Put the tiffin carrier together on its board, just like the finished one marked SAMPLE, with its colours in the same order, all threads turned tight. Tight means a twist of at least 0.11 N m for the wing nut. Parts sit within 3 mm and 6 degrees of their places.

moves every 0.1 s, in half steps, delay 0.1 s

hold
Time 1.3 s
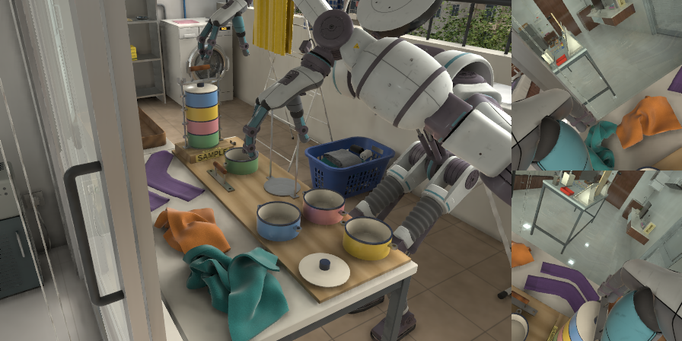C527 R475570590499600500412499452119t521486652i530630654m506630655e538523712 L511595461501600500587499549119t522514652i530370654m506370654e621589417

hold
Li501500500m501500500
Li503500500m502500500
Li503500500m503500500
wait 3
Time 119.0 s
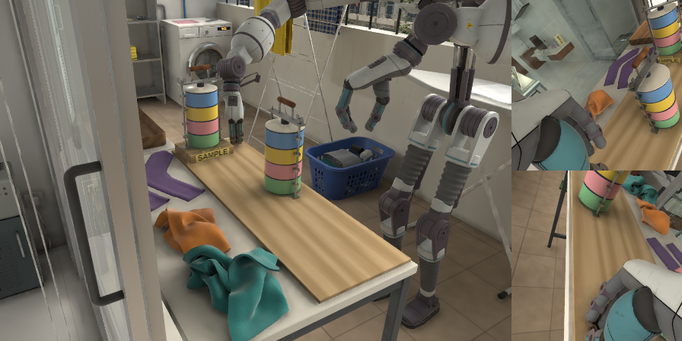C527 R481651611499598521498521402007t522544653i534572654m509572654e536539706 L561591478501600500600499501020t521462653i533422654m509422654e698532451

Rt500505500i500496500m500495500
Ri500496500m500495500
R500504500t500502499i499500500m500499499
Rt500505498i499499499m500499499
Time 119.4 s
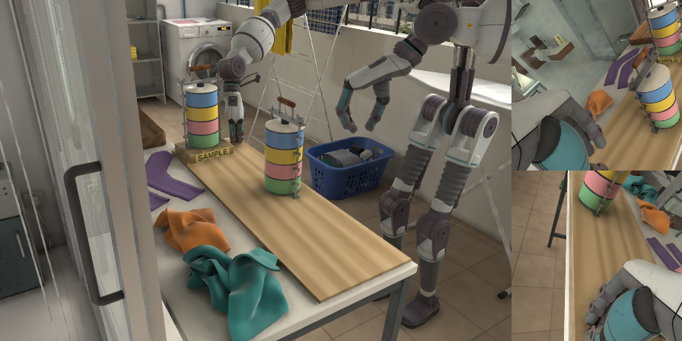C527 R481651611499598521498521402001t522546654i534568655m509567655e536539706 L561590478501600500600499501020t521462653i533422654m509422654e698532451

Rt500506498
Rt501508498i500497499m500496499
hold
R500498500
R500494500
Rt501509498i499495499m499496498
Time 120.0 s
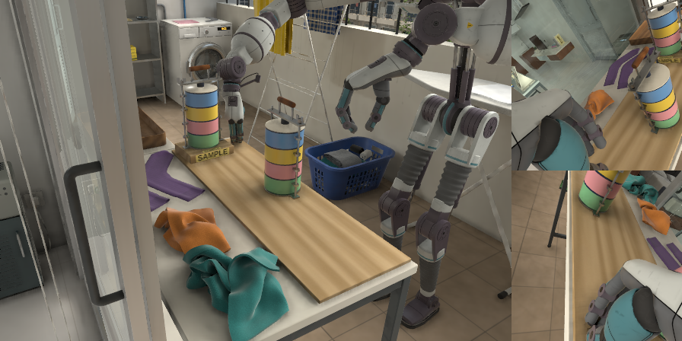C527 R481651611499598521498521402000t522547653i534568654m510567655e536539706 L561591478501600500600499501020t521462653i533422654m509422654e698532451

hold
Rt501510496m499495497
Rt501511496i499495498m499494497
R500496500t501512496i499494498 Lt500499500i500501500m500501500
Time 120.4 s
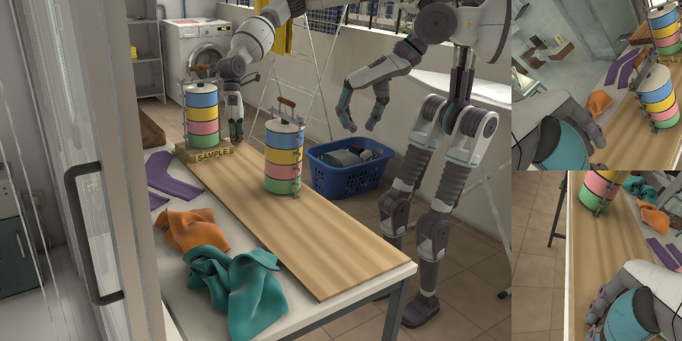C527 R481651611499598521498521402000t522548653i534568655m509567655e536539706 L561590478501600500600499501020t521462653i533422654m509422654e698532451

R500480500 Li501500500m500499500
R504460498500502500500 Lt501494498i500503499m500502499
R521436492498508500500 Lt500499500i500501500m500501500
R541422485498514500500e509452535 Lm501500500
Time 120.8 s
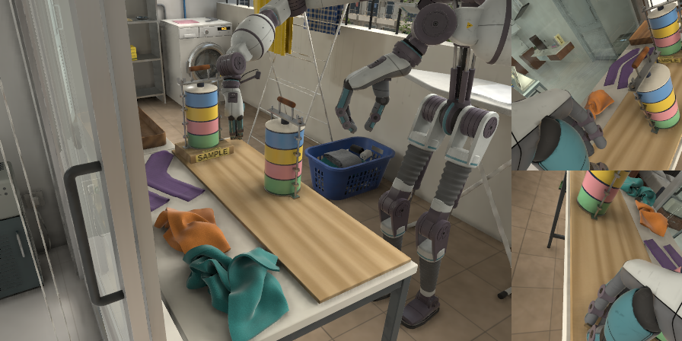C527 R481647611499598521498521402000t522548653i534567655m509567654e536537707 L561590478501600500600499501018t522460653i534423654m509422654e698532451

R556414479498520500500e511446537 Lt500492498i499504499m500503499
R564412477500522500500t502514496i498494498m499493497 Lt502481494i499509497m500508497
R566412476500522498500t502516495i498493497m499492496 Lt500501501i500501501m500501501
R566410474498522498500t502516494 Lt500503502i500499501m500499501
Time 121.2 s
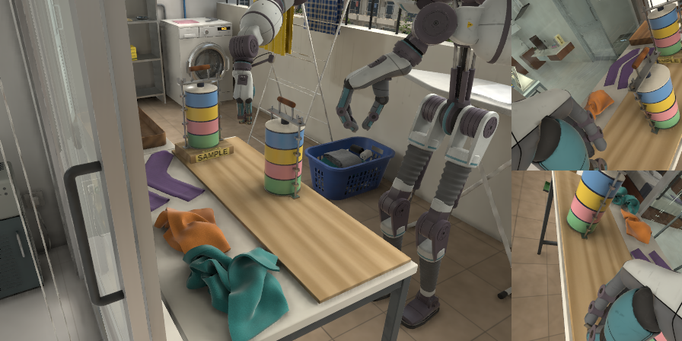C527 R494627607501598519483519403000t522548653i534567655m509567655e540525717 L561590478501600500600499501000t523448649i533429652m509428652e698532451

R564408475498524500500 Lt499511504i501496502m500497502
R566410474498524500500e512464523
R564412475500524500500
R564410469500524498500
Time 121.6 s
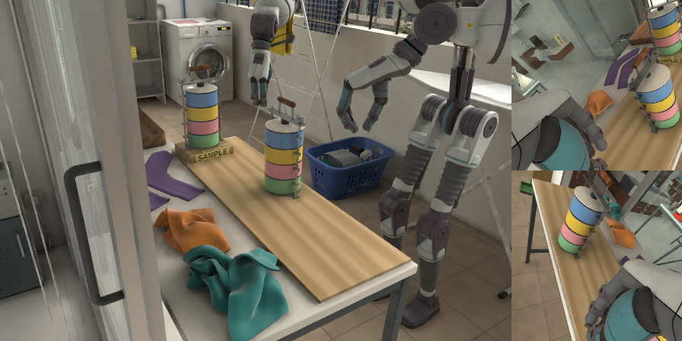C527 R506610602504598517469518407000t522548653i533567654m508567654e542520722 L561591479501600500600499501013t522458653i534425655m509425654e698532451

R557414459498528498500
R550418446498530500500
R536428429498534500500e469470446
R521438410498536502500e459468421
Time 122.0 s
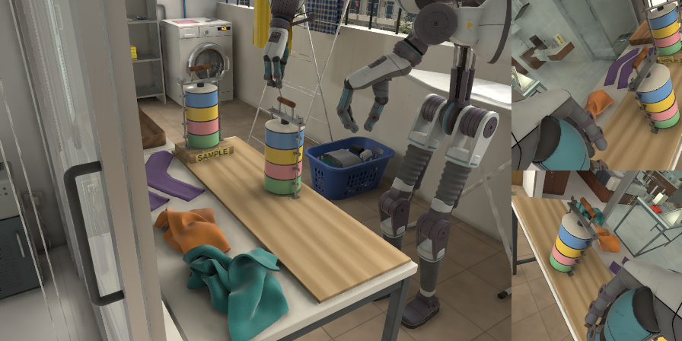C527 R519590593507599514448516416000t522548653i533567654m508567654e540513718 L561590479501600500600499501014t522459654i534425655m509425654e698532451

R502458398498538502500e454474399
R487470391498536502500
R475490390498534500500
R469496390498534502500
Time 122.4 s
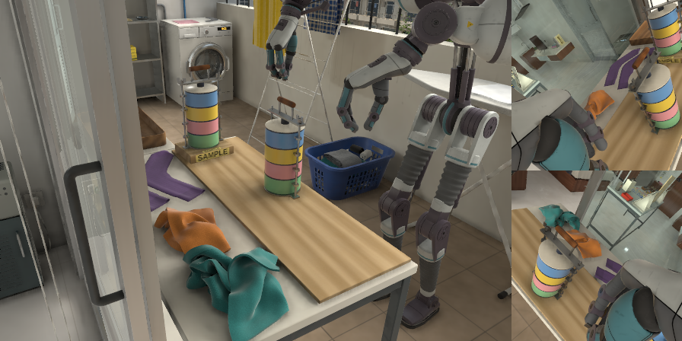C527 R519582571510599510428514432000t522548653i533567654m508567654e531510696 L561591478501600500600499501014t522459654i534425655m509425654e698532451

R465498393498534502500e470494378
R467502394498532502500e478494381
R470504408498528502500e485500395
R478508426498522504500e493504416
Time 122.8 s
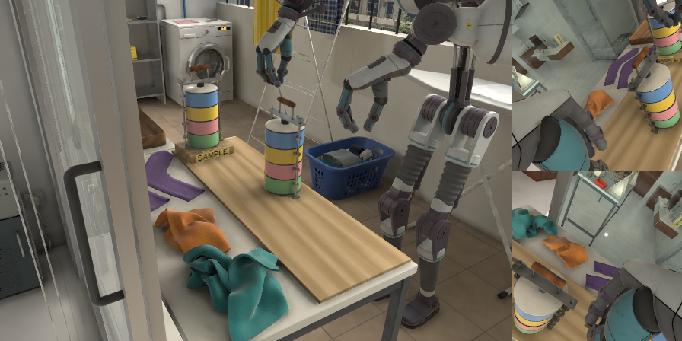C527 R513581551512599507415514449000t522548653i533567654m508567654e527509677 L561591479501600500600499501014t522459654i534425655m509425654e698532451

R486524457498512502500e496512450
R493532485498504502500
R496526500
Rt500510497i499495498m500494497
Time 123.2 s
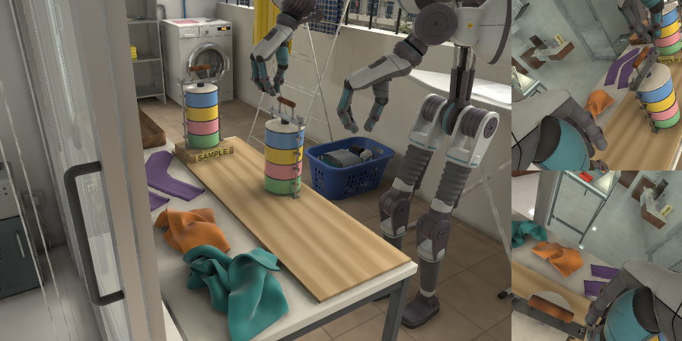C527 R510586540511599505410512458000t522548653i533567654m508567654e526511664 L561591478501600500600499501014t522459654i534425655m509425654e698532451

hold
hold
hold
hold
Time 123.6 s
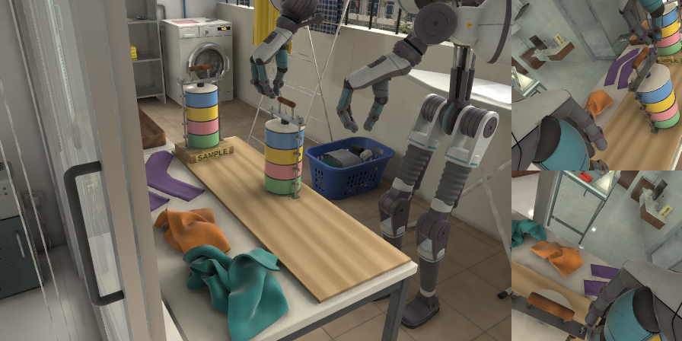C527 R510586541511599504410512458000t521548653i533567654m509567654e526511664 L561590479501600500600499501014t522459654i534425655m509425654e698532451

R498502500
R500506498
R500508496
R500508494
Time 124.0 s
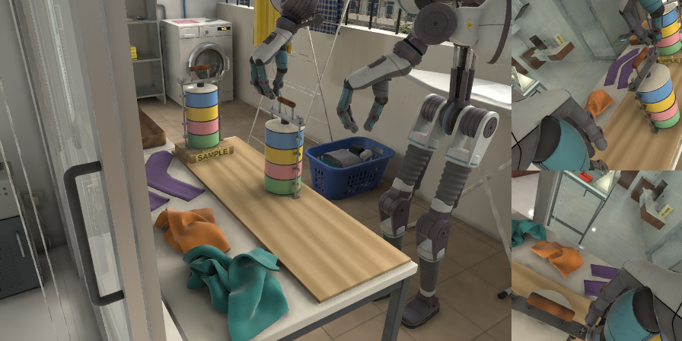C527 R510587540511599504410512458000t521548653i533567654m509567654e526512664 L561590479501600500600499501014t522459654i534425655m509425654e698532451

R500506494500500502500
R500506494
R500506496
R500508496
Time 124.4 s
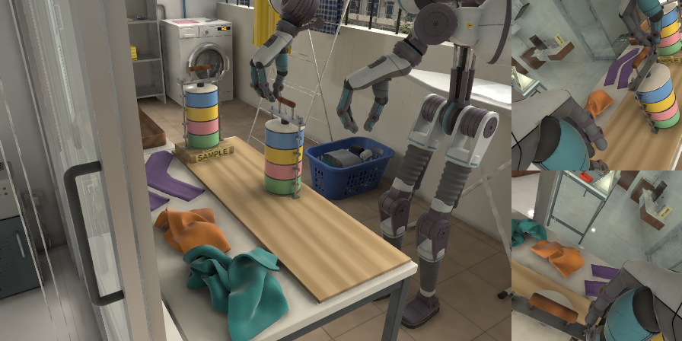C527 R510588539510599505410511458000t521548653i533567654m509567654e526512663 L561591478501600500600499501014t522459654i534425655m509425654e698532451

R500508496
R500508498
R500508500
R500510500
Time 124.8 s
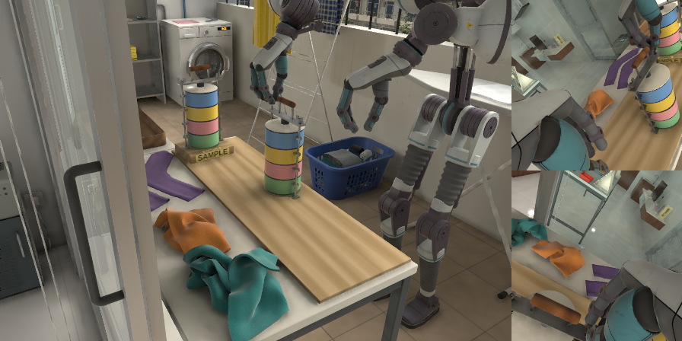C527 R510590538510599505410511458000t521548653i533567654m509567654e525513662 L561591478501600500600499501014t522459654i534425655m509425654e698532451

R500510500
R500510500
R500500500t502514496i499494498m499493497
hold
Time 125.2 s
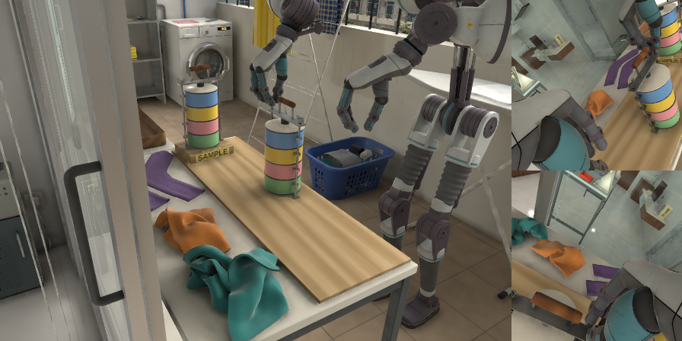C527 R510591538510599504410511458000t521548653i533567654m509566654e526514662 L561590479501600500600499501014t522459654i534425655m509425654e698532451

hold
hold
hold
hold
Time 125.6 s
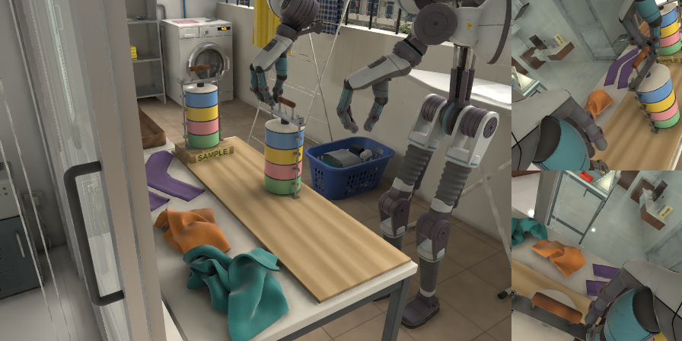C527 R510591538510599505410511458000t522548653i534567654m509567655e525514662 L561591478501600500600499501014t522459654i534425655m509425654e698532451

R498502498500498500500t501511496i499495498
R496504498
R498504498
R502504498t501514495i498494498
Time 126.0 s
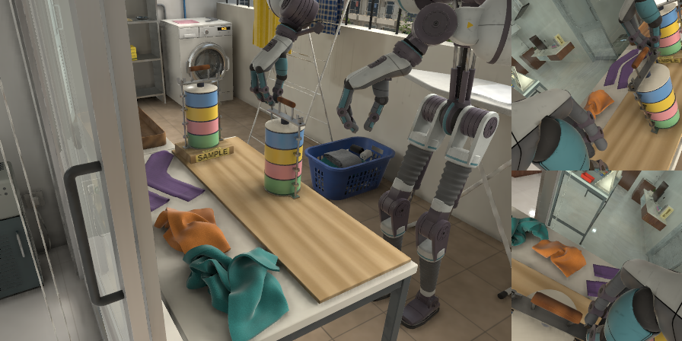C527 R510591538510599505410511457000t521547653i534566654m509566654e525514662 L561590479501600500600499501014t522459654i534425655m509425654e698532451

Rt502516495m499493496
R504504500m499492496
Ri499493497
R502504502m500492496
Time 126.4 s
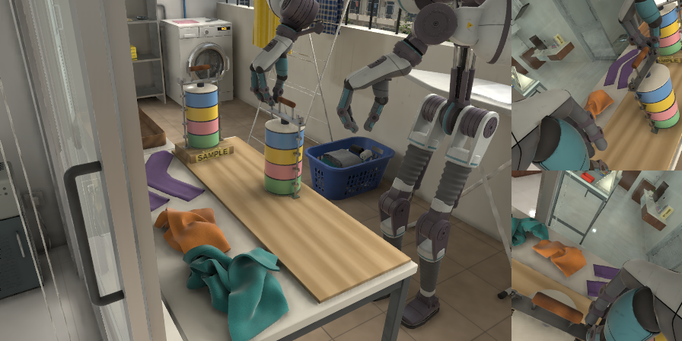C527 R510591538510599505410511457000t521548653i533567654m508566654e525514662 L561591479501600500600499501014t522459654i534425655m509425654e698532451

R502504504
R502504504
R500504504
R498504504
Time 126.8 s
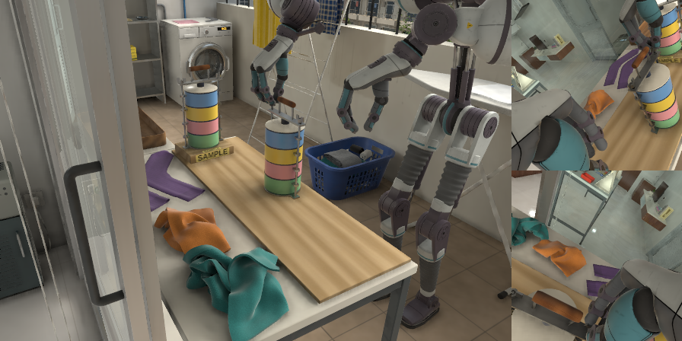C527 R510591538510599505410511457000t522548653i534566654m509566654e525514662 L561591478501600500600499501014t522459654i534425655m509425654e698532451

hold
R496504502
R496504500
R496504498
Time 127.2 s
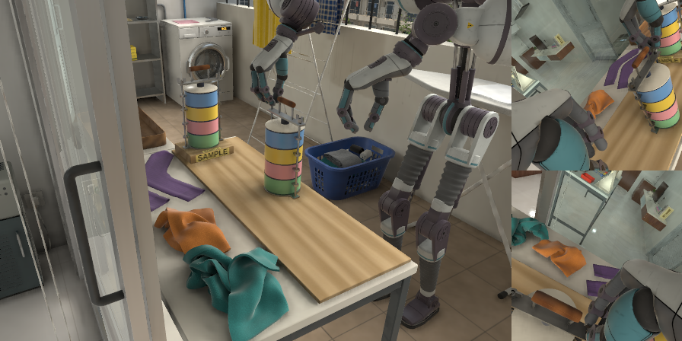C527 R510591539510599504410511457000t522548653i534566654m509566654e525515662 L561591478501600500600499501014t522459654i534425655m509425654e698532451

R498504498
R498504498
R500504500
R502504502
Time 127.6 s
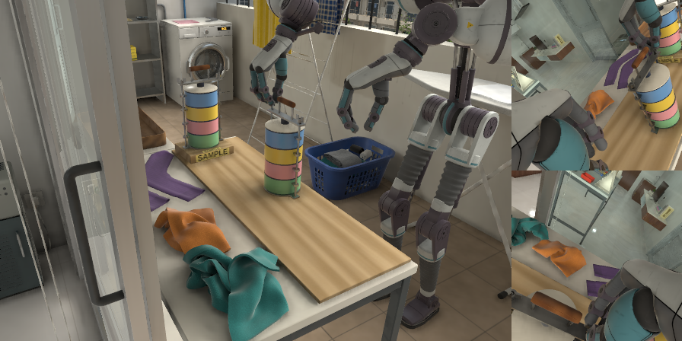C527 R510591538510599505410511457000t522548653i534566654m509566654e525515662 L561590479501600500600499501014t522459654i534425655m509425654e698532451

hold
hold
hold
R500506500
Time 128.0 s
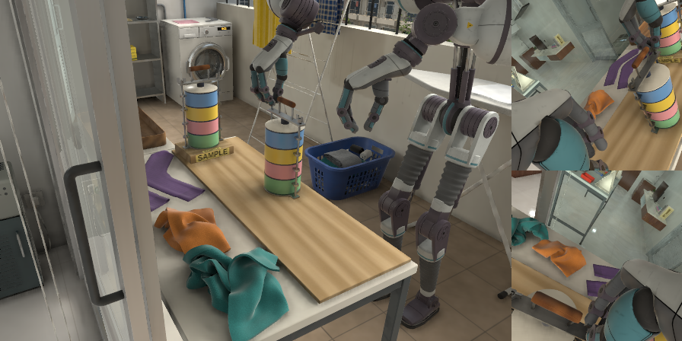C527 R510591538510599505410511457000t522548653i534566654m509566654e525515662 L561590478501600500600499501014t522459654i534425655m509425654e698532451

R500508500
R500510500
R500514500
R500500500
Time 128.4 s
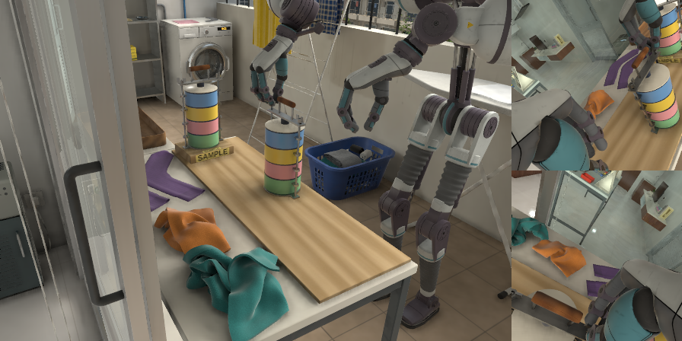C527 R510591538510599504410511457000t522548653i534566654m509566654e525515662 L561590479501600500600499501014t522459654i534425655m509425654e698532451

hold
hold
hold
hold
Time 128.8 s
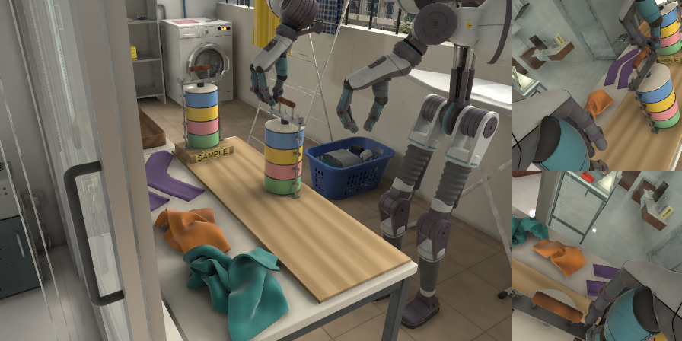C527 R510591538510599505410511457000t522548653i534566654m509566654e525515662 L561591478501600500600499501014t522459654i534425655m509425654e698532451

hold
R496504498t500511496i499496499m499494497
R494504497500500498500
R496504496t501512496
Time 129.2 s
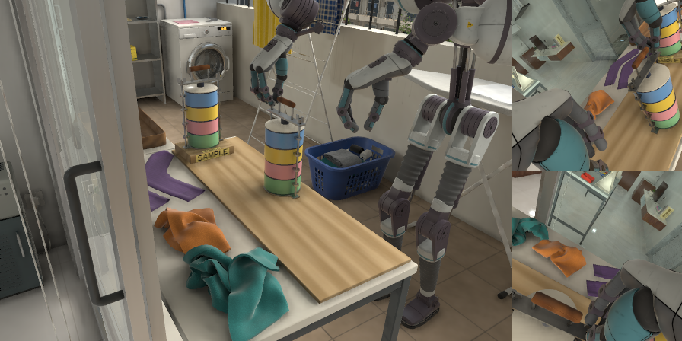C527 R510591538511599505410512457000t522548653i534567654m509566654e525515662 L561590478501600500600499501014t522459654i534425655m509425654e698532451

R500504496t501514496i498494498m499493497
R502504496t501516495
R504504498i498493497m499492496
R506506500t502516494i499493497
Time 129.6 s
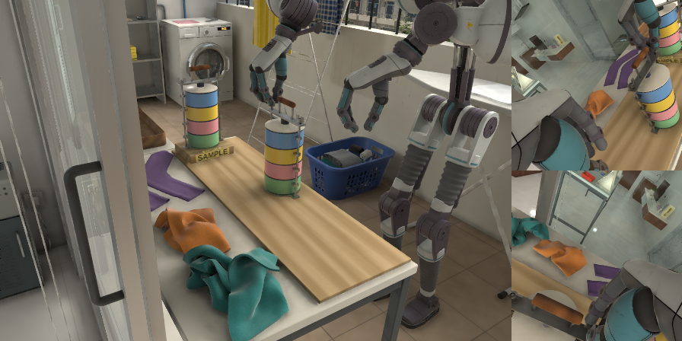C527 R510591538511599505410512457000t521548653i533567655m508566654e525515661 L561590479501600500600499501014t522459654i534425655m509425654e698532451

R506504500
R506504502
R504504504
R502504506
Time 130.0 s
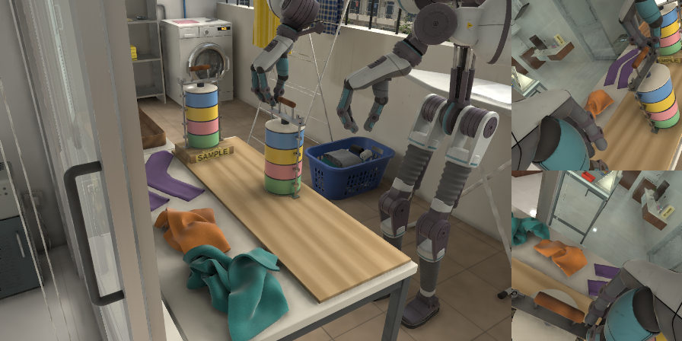C527 R511591538511599505410512457000t522548653i534566654m508566654e525515662 L561591478501600500600499501014t522459654i534425655m509425654e698532451

R502504506
R500504506
R497504506
R494504504
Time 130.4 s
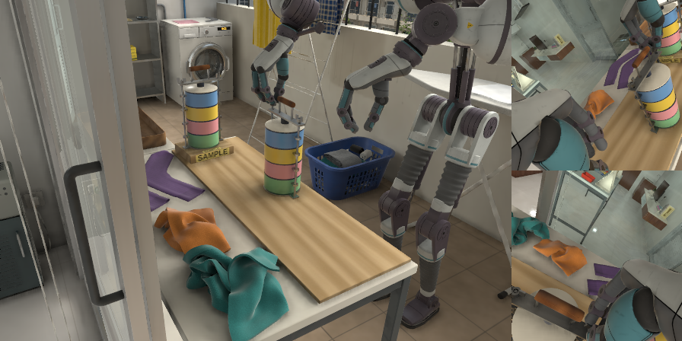C527 R511591539511599504410512457000t522548653i534566654m508566654e525515663 L561590478501600500600499501014t522459654i534425655m509425654e698532451

R494504502
R494504500
R494502498t501513496i499495498m500493497
R496498496t500511497i499496499m500494498
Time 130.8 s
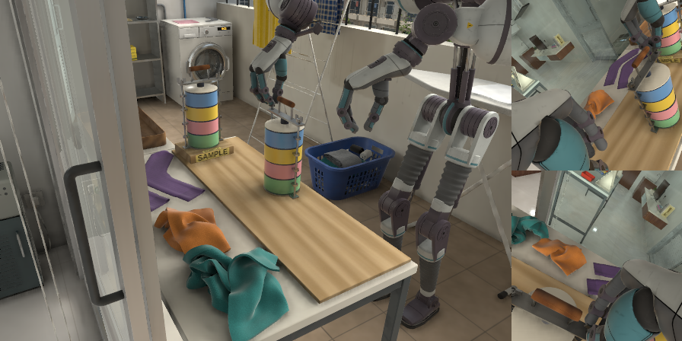C527 R510592539511599505410512457000t522548653i534566654m508566654e525516663 L561590478501600500600499501014t522459654i534425655m509425654e698532451

R496498494m500494497
R498500494
R500500494
R504500498
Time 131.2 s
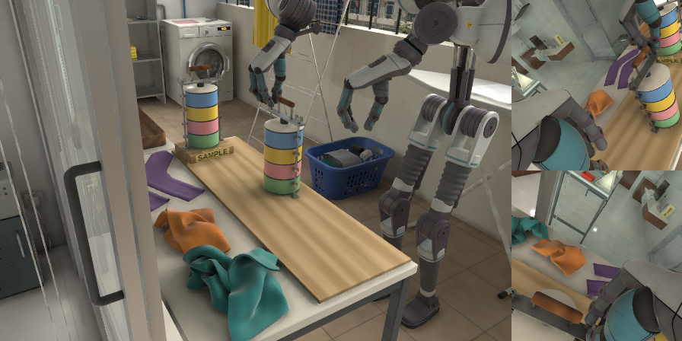C527 R509591539511599505410512457000t521547653i533566655m509566654e525516662 L561590479501600500600499501014t522459654i534425655m509425654e698532451

R506500500t501512496i499495498
R506500502t501514495m499494497
Rt501516494i499494497m499493496
Ri498493497m499492496
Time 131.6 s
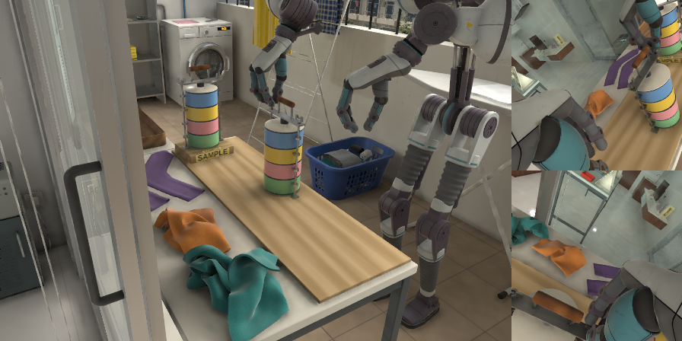C527 R510591539511599505410512457000t521548653i534567655m509566654e525516662 L561590479501600500600499501014t522459654i534425655m509425654e698532451

hold
hold
R502504498
R502506498
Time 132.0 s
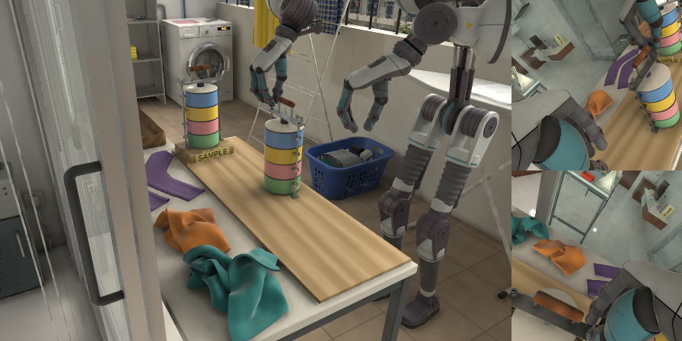C527 R510591539511599505410512457000t521548653i533567654m509566654e525516662 L561590478501600500600499501014t522459654i534425655m509425654e698532451

R500508500
R500510500
R500510500
R502508498
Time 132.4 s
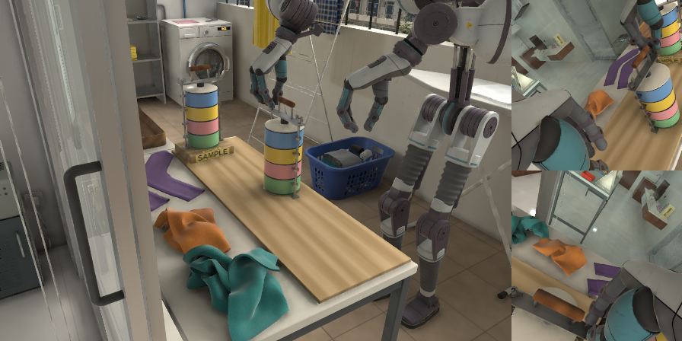C527 R510593539511599505410512457000t521549653i533566654m509567654e525517662 L561591479501600500600499501014t522459654i534425655m509425654e698532451

R500500500
hold
R500500498
hold
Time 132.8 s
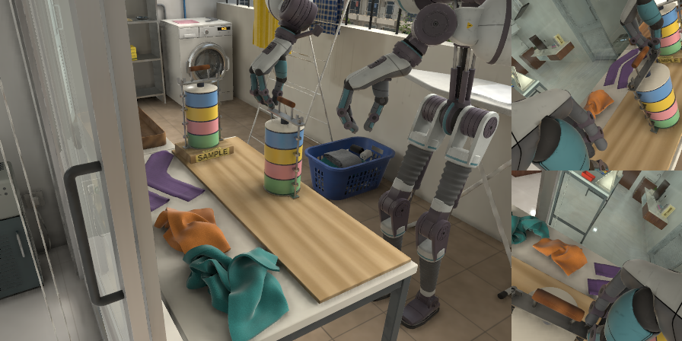C527 R510593539511599505410512457000t521549653i533566654m509567654e525517662 L561591479501600500600499501014t522459654i534425655m509425654e698532451

hold
R502500500
Rt501508498i500496499m500495498 L494498504502500500500t500495500i500504500m500503500
R502498498t500501500i500499500m500499500 L485496517506498502500t500493500i500506500m500505500
Rt500499500i500501500m500501500 L471490533510496505500t500493499i500507499m500505500
L454486550517492507500t500494499i500507499m500505500
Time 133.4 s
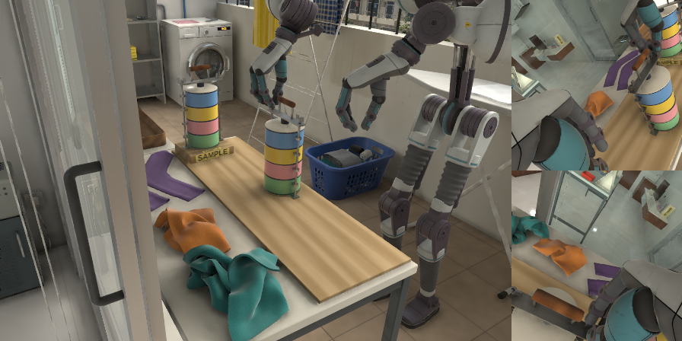C527 R510592539511599505410512457000t521547653i533567655m509567655e525517662 L560590480500600502600500502007t522456654i534428655m509427654e697532451

R500502500496500498500t500500499i500501499m500501499 L441482565521492508500t500495500m500505500
R496504502487498493500t500499500i500501500 L436480572523490510500m500505500e444514507
R494504504479498488500t501496500i500505500m500505500 L434480572523490510500t500498499i499501500m500502499e445514509
R494504504475496486500t501491500i500508500m500509500 L432478574525490510500t500492497i499505499m500504498e443518511
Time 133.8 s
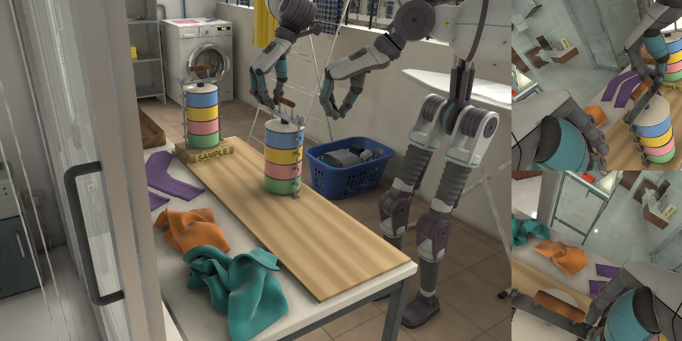C527 R510593538514599499411512456003t520545653i533569654m509569654e525519667 L546586495493598517599506509000t522449654i534435654m509434655e684536453

R494504502473496486500t501487499i500511500m500511500 L434480574525492510500t501487495i498507498m499506497e443522515
R494506502473498486500t501488500i500510500m500510500 L434482572525492510500t501489496e443524517
R494504500473498486500t500494500 L435480570523490510500t500497499i499502499m500501500e443526519
R494504502475496486500 L437480569523490510500t500499500i500501500e445528519
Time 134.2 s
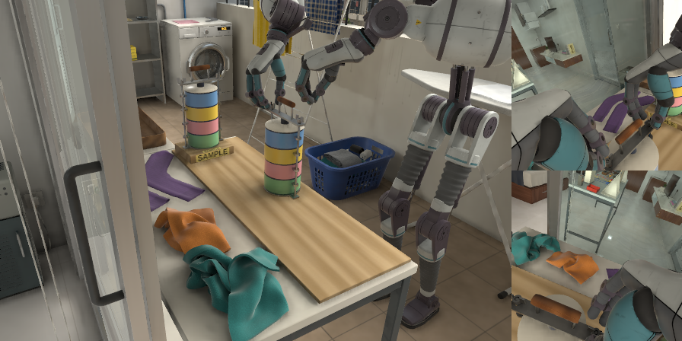C527 R509593538523596484413513452026t521534653i533580654m509580654e526523675 L533582509486594531598509516000t521447652i533436654m509436653e675539455

R496506502479496488500t500501500 L443488563521490510500e451530520
L454498548517492509500e463526517
L473512532510496505500
L489530515
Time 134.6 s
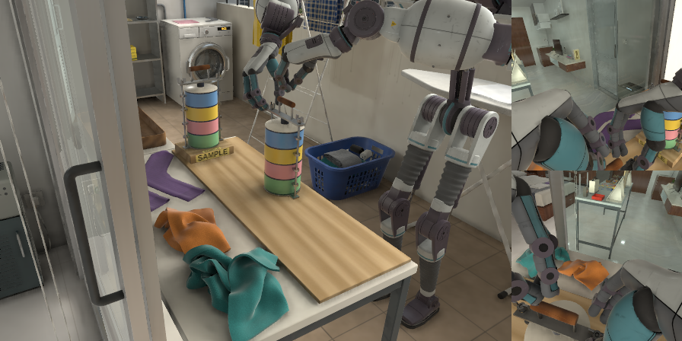C527 R509593538530591472415512448030t521532653i533583654m509583654e528528681 L521579522478587543596513524000t521449653i534436655m509436654e664544459

L498530502
L500516498
hold
hold
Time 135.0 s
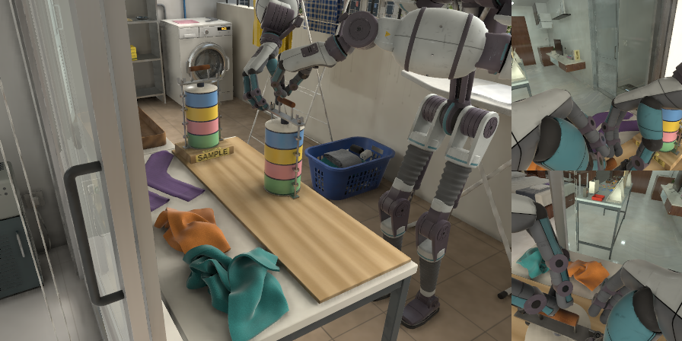C527 R509593537531591472415512448030t521533653i533583654m509583654e528528681 L519584524477586545596513525000t521449653i534436655m509436654e663548460

hold
hold
L500508500
L500516500500500502500
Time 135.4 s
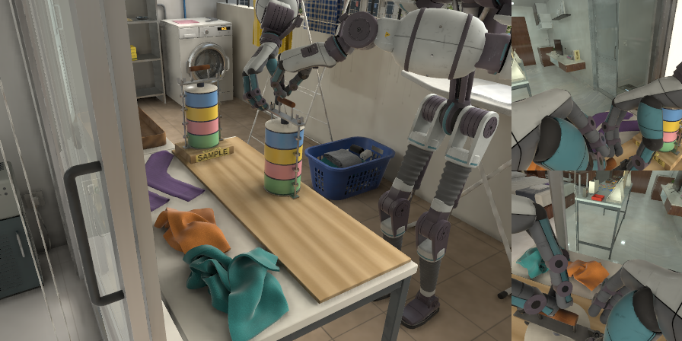C527 R509594538531591472415512448030t521533653i533583654m509583654e528528681 L519584524477586545596513525000t521449653i534436655m509436654e663548460

L500520502
L500516500
L500514500t500494498i499503498m500502499
L500518500
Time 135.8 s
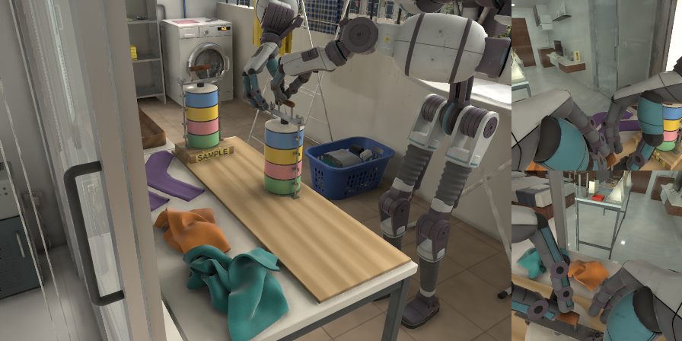C527 R509593538530591472415512448030t521533653i533583654m509583654e528528681 L519586524476586545596514525000t522449653i534436655m509435654e664549460

Li499503499
hold
L498514500
hold
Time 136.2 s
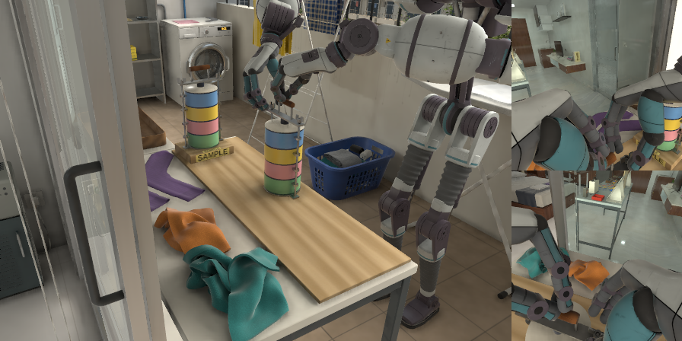C527 R509594538531591472415512448030t521533653i533583654m509583654e528528681 L520587524476586545596514525000t523450653i533436655m510433654e664550460

hold
R496498500498502500500 L498514500
R494498502 L498516500t499491497i499504499m499506498
R493500491 L500518500
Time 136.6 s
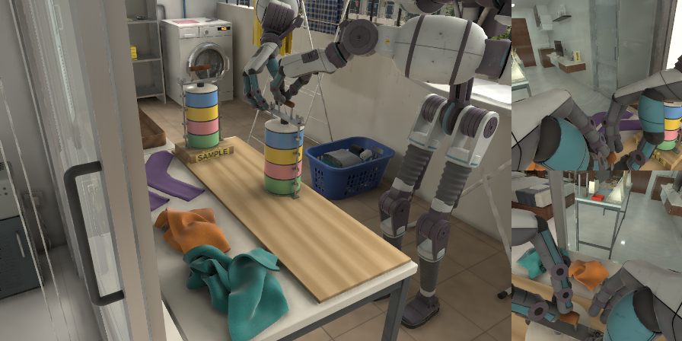C527 R509594538530591471415512449030t521533653i533583654m509583654e528528682 L519587524476586545596514525000t523450653i533437655m510433655e664550460

R494500472 Lt499489496i499505498m499507497
R487502465 L498518500
R473502468 L498520498t500487496i499505498
R462500481t500501500 L498520500m499509497
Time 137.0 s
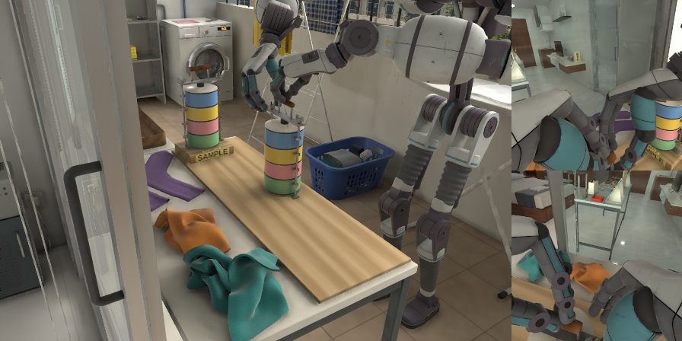C527 R508594534530591471415512449031t521532653i533583654m509583654e527529678 L520587524475586545596515525000t523450653i534437654m510432655e664550461

R458500497 Lt500486495i498506498m499509496
R463500513t500503500e500492506
R472500526t499504500
R487498533
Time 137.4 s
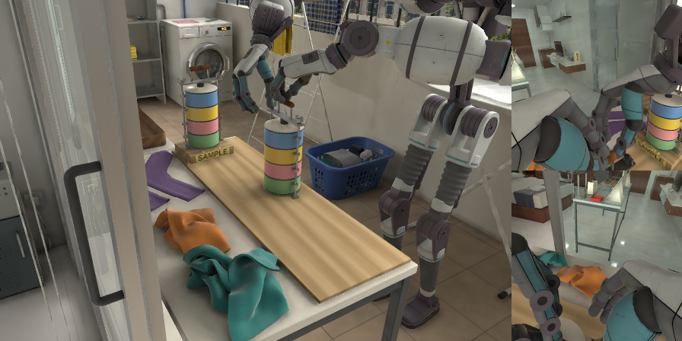C527 R501594533531591471415512449031t523531653i533583654m509583654e527529675 L520587524475586545596515525000t524449653i534437655m510431656e664550461

R505504538t497502500
R521502530t496500500 L498520500
R532502517t496498500 L498520500
R536500499t497495500
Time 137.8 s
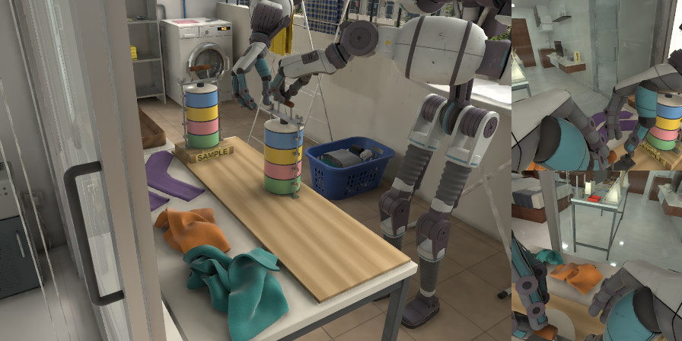C527 R501594540530591471415512449025t522538653i533583654m509583654e528528682 L519587524475586545596515525000t524449653i533437655m510431656e664550461

R533500483t499495501
R521500468t501495501e494494474
R507500461t502495501
R489500461t504497500
